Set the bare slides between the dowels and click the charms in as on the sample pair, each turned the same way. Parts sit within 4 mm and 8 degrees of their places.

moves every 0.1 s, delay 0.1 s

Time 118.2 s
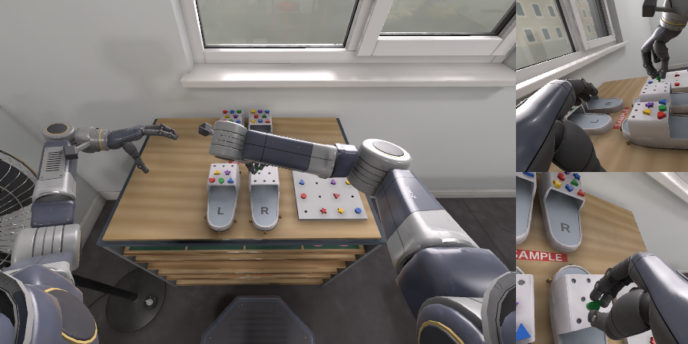C553 R498625348501600500561499580009t515532625i524556625m506556625r490540563l478539557e558582312 L427619356565576492432553449096t515523617i521384618m504383619r488383615l472386595e401604279 E500552

R466501521501509501500
R474503516
R484506510
R492508505
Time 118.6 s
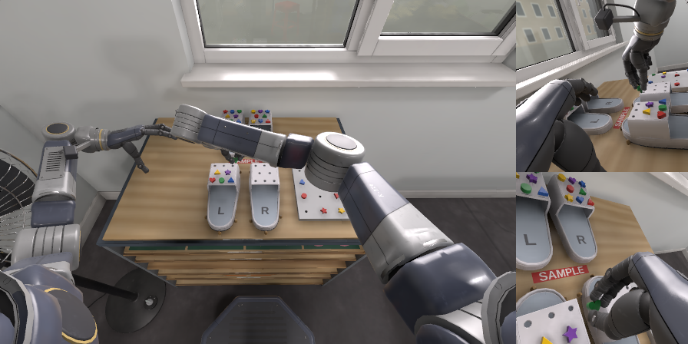C553 R483625358501600501571499570009t515532625i524556625m506556625r490540563l478539557e536577311 L427619356565576492432553449096t515523617i521384618m504383619r488383615l472386595e401604279 E500552

R498506502t499506499i500498500m500499500r500501499
hold
R502500500500500500500
R502499499
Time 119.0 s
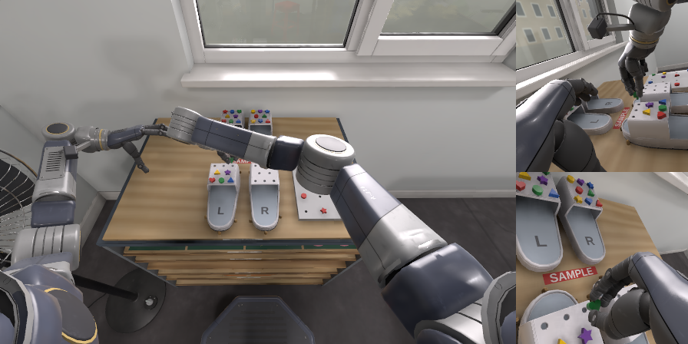C553 R480627360501600501571499570009t514532625i524557626m506557626r490541562l478539556e533578310 L427619356565576492432553449096t515523617i521384618m504383619r488383615l472386595e401604279 E500552

R501500499500501500500
R501505499500506500500t502505499i499497499m500497499
R501510499500511500500
R501510499500508500500
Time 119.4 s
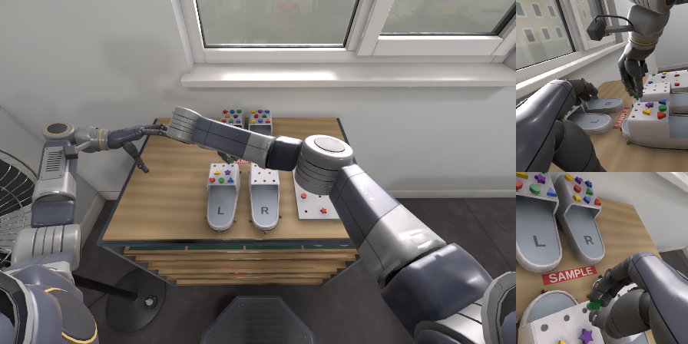C553 R480628360501600501574499568009t514533625i524557626m506557626r490541562l478539556e532578310 L427619356565576492432553449096t515523617i521384618m504383619r488383615l472386595e401604279 E500552

R502507499
R502506499
R502505499
R501503499
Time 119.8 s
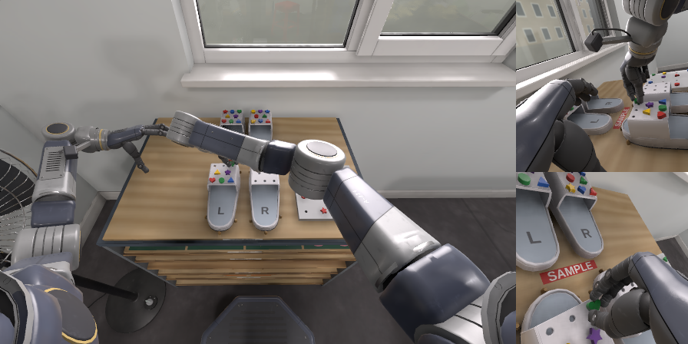C553 R480632360501600500578499562009t515532625i524557626m506556626r490541562l478539556e529580308 L427619356565576492432553449096t515523617i521384618m504383619r488383615l472386595e401604279 E500552

hold
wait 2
Rt500503499i500499499m500499499
Rt500501500i500499500m500499500
Rt500498500i500502500m500502500
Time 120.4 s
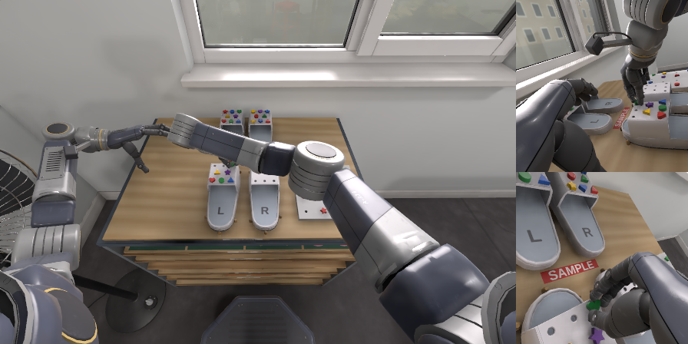C553 R480633360501600500578499562009t515532625i524557626m506556626r490541562l478539556e529580308 L427619356565576492432553449096t515523617i521384618m504383619r488383615l472386595e401604279 E500552

Rt500497500i500503500m500503500
Rt500496500i500504500m500504500
Rt500496500i500506500m500507500r500500501l500500501
Rt501500500m500505500r500500502l500500502
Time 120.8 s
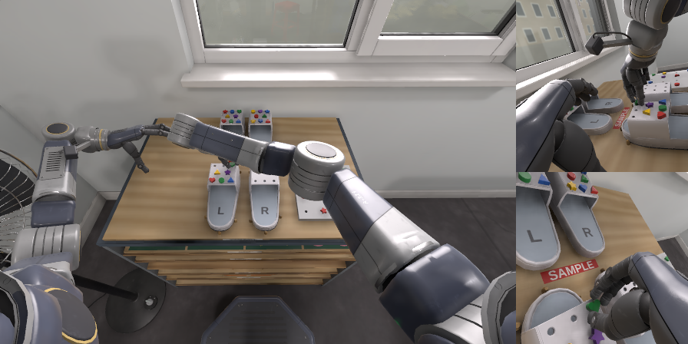C553 R480633360501600500578499562015t514529625i524560626m506559626r490541562l478539556e529580308 L427619356565576492432553449096t515523617i521384618m504383619r488383615l472386595e401604279 E500552

Rt501502499i500502499
Rm500500499r500500502
Rr500500502l501500501
hold
Rr500499501l501500501
hold
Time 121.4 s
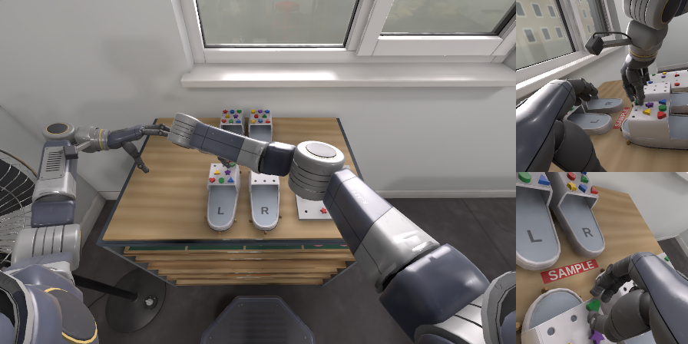C553 R480633360501600500578499562018t515530624i524563625m506563625r490540566l479539559e529580308 L427619356565576492432553449096t515523617i521384618m504383619r488383615l472386595e401604279 E500552

hold
R501493499
R502487500
R507490505500494500500
R512499509500488500500
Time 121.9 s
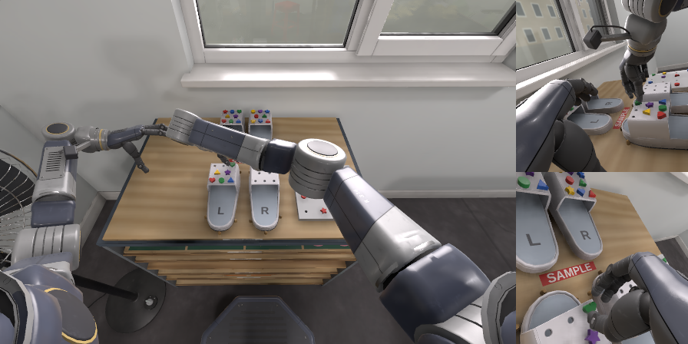C553 R480630360501600501578499563018t515530624i524563625m506563625r490540566l479539559e529579309 L427619356565576492432553449096t515523617i521384618m504383619r488383615l472386595e401604279 E500552

R509508507500491501500
R504512503
R501513499
R501516498500500499500e498504498
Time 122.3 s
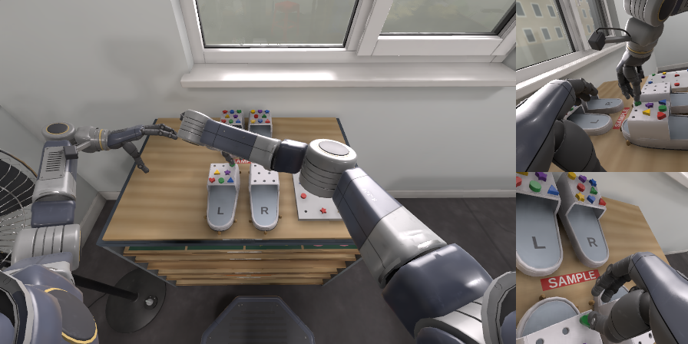C553 R483632364500600501570499571018t515530624i524563625m506563625r490540566l479539559e535580310 L427619356565576492432553449096t515523617i521384618m504383619r488383615l472386595e401604279 E500552

R502516499
Rt501498502
Rt501497502
Rt502496502
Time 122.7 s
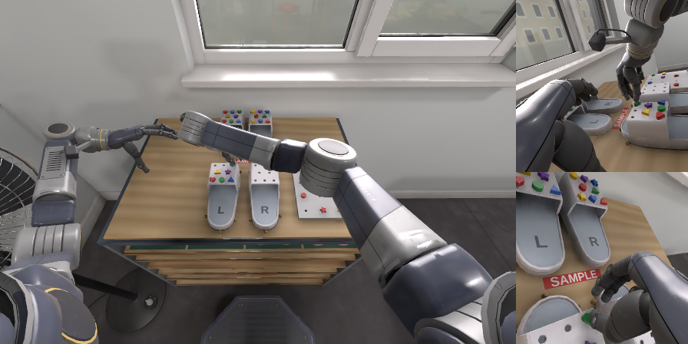C553 R482633364499600501570500571016t514533623i524563625m506563625r490540566l479539559e535580312 L427619357565576492432553449096t515523617i521384618m504383619r488383615l472386595e401604280 E500552

R504514499t502494502i500502500m500502500
R504506499t503493502
R505496498
R512484493500498499500t502493502
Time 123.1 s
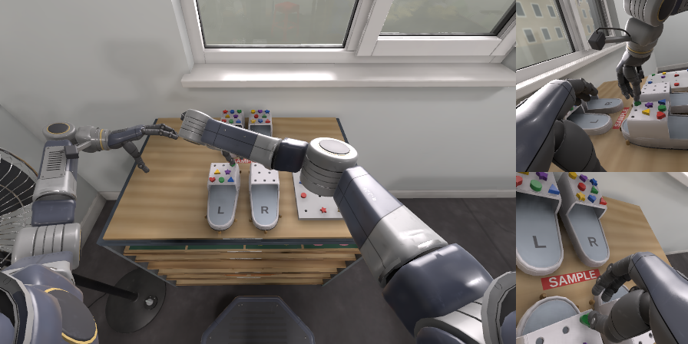C553 R483632364500600500570500571020t515530624i524565625m506565625r490540566l479539559e535580311 L427619357565576492432553449096t515523617i521384618m504383619r488383615l472386595e401604280 E500552

R522474486501494499500t500497501
R534479479501489500500t499501499e549498507
R543491475500485500500t499503499
R547500474500483500500t499503499
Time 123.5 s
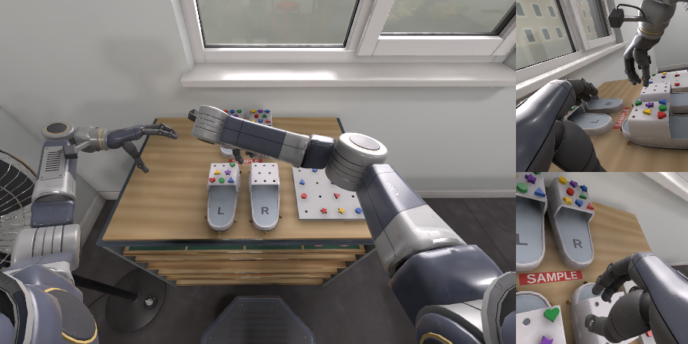C553 R494624357500600501561499579024t516526625i524565625m506565625r490540566l479539559e549579313 L427618356565576492432553449096t515523617i521384618m504383619r488383615l472386595e401604279 E500552

R547502474500483500500
R546503473499483499500e562506483
R546503473499483499500e562503477
R546502473500483500500e562501470
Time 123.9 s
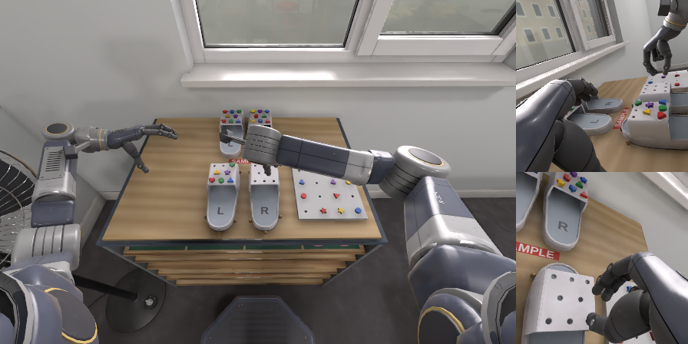C553 R514626346501600501539499592023t515528624i524565625m506565625r490540566l479539559e577583308 L427619356565576492432553449096t515523617i521384618m504383619r488383615l472386595e401604279 E500552

R546502473500483500500e561501462
R546502473499483500500e559499454
R546503474499483500500e557497445
R547504474500483500500e553494435
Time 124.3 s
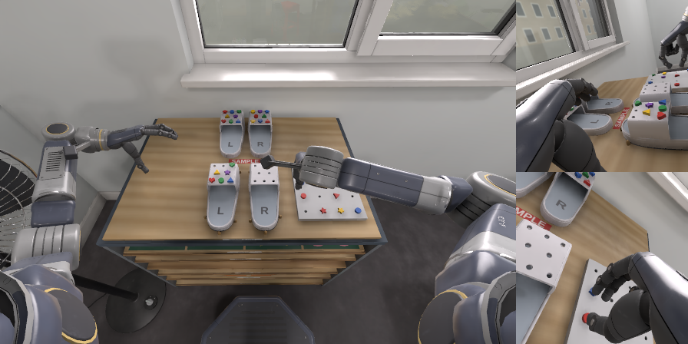C553 R533627334500600501514499599022t515528624i524565625m506565625r490540566l479539559e603584291 L427619356565576492432553449096t515523617i521384618m504383619r488383615l472386595e400604279 E500552

R545507474500483500500e545490429
R537517478500484500500
R528527484500486500500
R516529491500491500500
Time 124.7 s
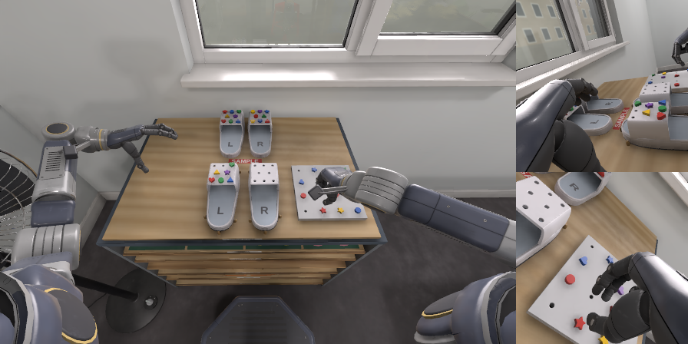C553 R550632325500600501489499599022t515528624i524565625m506565625r490540566l479539559e622581262 L427618356565576492432553449096t515523617i521384618m504383619r488383615l472386595e400604279 E500552

R506524497
R501514500
hold
R500500499
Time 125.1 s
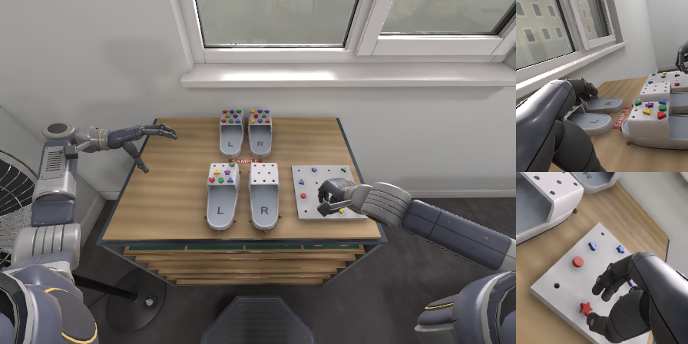C553 R553641323500600501483499599022t515528624i524565625m506565625r490540566l479539559e624584253 L427619356565576492432553449096t515523617i521384618m504383619r488383615l472386595e400604279 E500552

hold
R500501499
R500506499
R500511499
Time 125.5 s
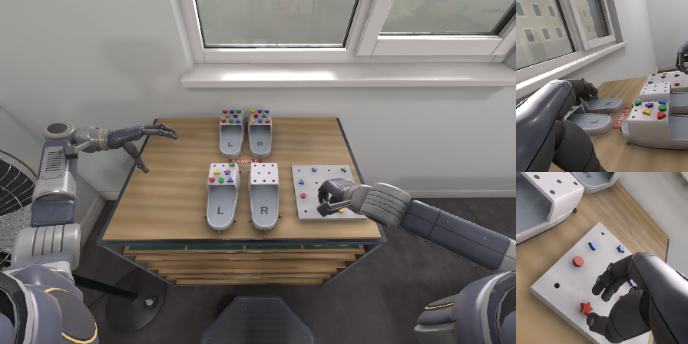C553 R553641323500600501484499599022t515528624i524565625m506565625r490540566l479539559e624584253 L427619356565576492432553449096t515523617i521384618m504383619r488383615l472386595e400604279 E500552

R500512499
R500510499
R500508499
R500506499
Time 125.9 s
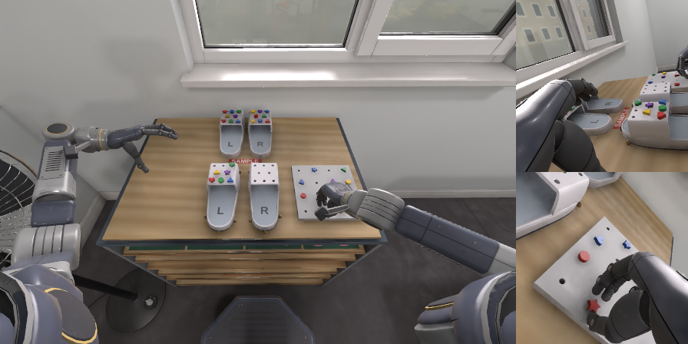C553 R553646323500600501484499599022t515528624i524565625m506565625r490540566l479539559e623587252 L427619356565576492432553449096t515523617i521384618m504383619r488383615l472386595e400604279 E500552

hold
hold
hold
Rt500504500i500497500m500496500
Rt500505500i500496500
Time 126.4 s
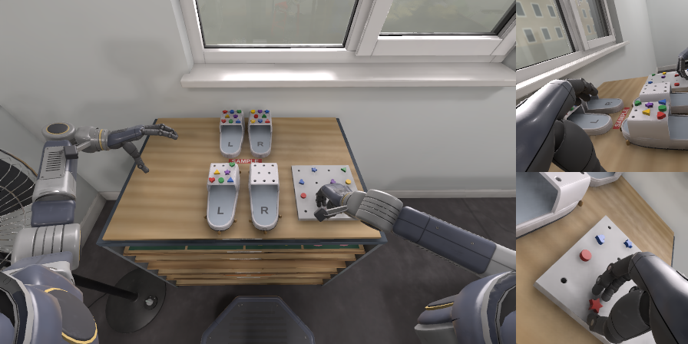C553 R553647323500600501484499599022t515528624i524565625m506565625r490540566l479539559e623588252 L427619357565576492432553449096t515523617i521384618m504383619r488383615l472386595e400604279 E500552

R500502500500500500500m500496500
R500502500t500506500i500496500m500495500
Rt501507499i500496500
R501502500t501508499i500496500m500495500
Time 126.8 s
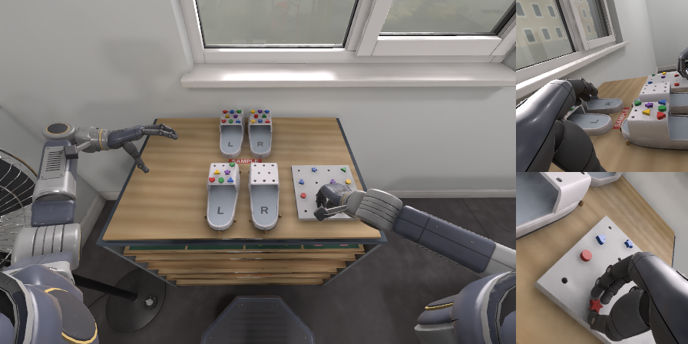C553 R553647324500600501484499599016t514529625i524560625m506560625r490540566l479539559e623588252 L427619357565576492432553449096t515523617i521384618m504383619r488383615l472386595e401604280 E500552

Rt501508499i500496500m500501500
Rt501504499i499500500m500499499
Rt501505498i499499499m500498498r500501499l500500499
R501498500m500496499r500501498l500500498
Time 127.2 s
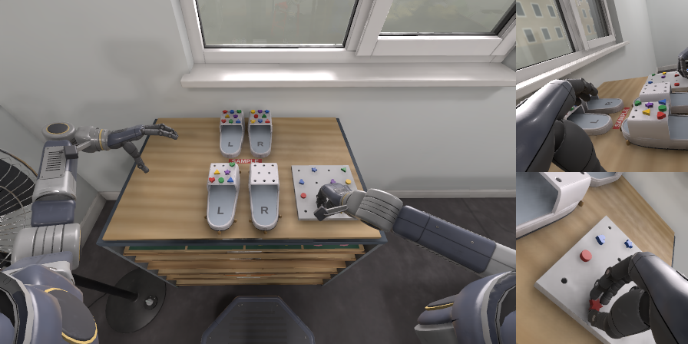C553 R553647324500600501484499599013t515532625i524559626m506560625r490540566l479539559e623588252 L427619357565576492432553449096t515523617i521384618m504383619r488383615l472386595e401604279 E500552

R501494500m500497499r500500497
R500493499t500504499r500500497l500500498
hold
hold
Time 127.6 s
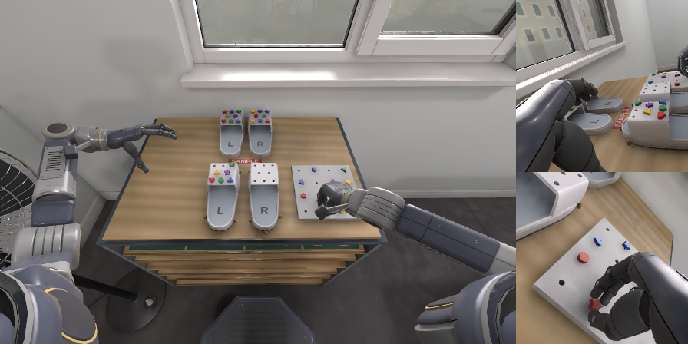C553 R553645323500600501484499599012t515532624i524559625m506559625r490540563l479539557e623587252 L427619356565576492432553449096t515523617i521384618m504383619r488383615l472386595e400604279 E500552

R500500499
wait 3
R500500499
hold
hold
R500495499e501494505
R500489499
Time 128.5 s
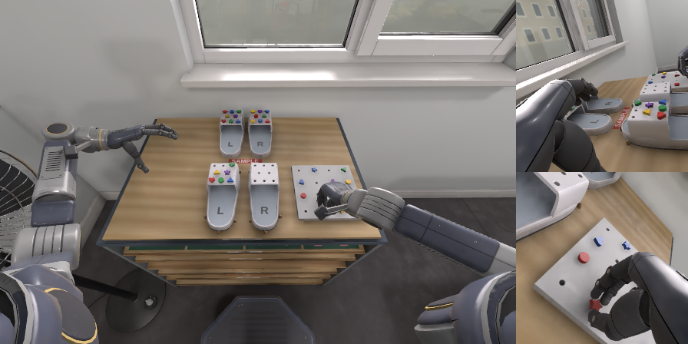C553 R553645323500600501484499599012t515532624i524559625m506559625r490540562l479539557e623587252 L427619356565576492432553449096t515523617i521384618m504383619r488383615l472386595e400604279 E500552

R500481499
R499474500
R494467502500501500500
R486463504500502500500e498484527
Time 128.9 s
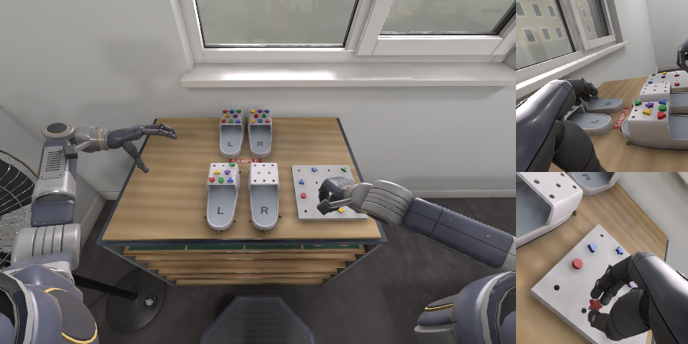C553 R553638324500600501484499599012t515532624i524559625m506559625r490540562l479539557e624582254 L427618356565576492432553449096t515523617i521384618m504383619r488383615l472386595e400604279 E500552

R474470510500502500500e489489544
R462481515500502500500e478498557
R456491517500502500500e469503560
R454497518500503500500e463504557
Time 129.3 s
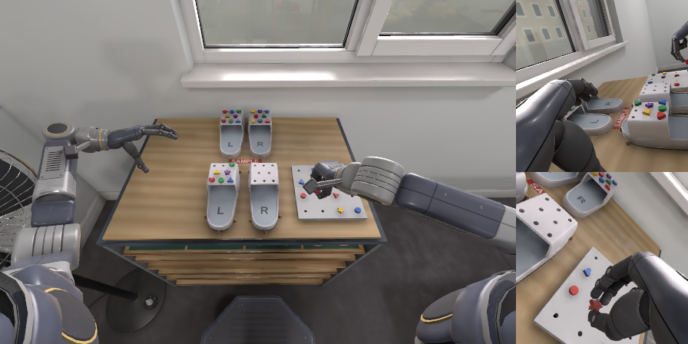C553 R542625328500600501487499599012t515532624i524559625m506559625r490540562l479539557e619578272 L427619356565576492432553449096t515523617i521384618m504383619r488383615l472386595e400604279 E500552

R454499518500503500500e459504551
R454499517500502500500e456503545
R454500517501502500500e455502539
R454500517501503500500e454501534
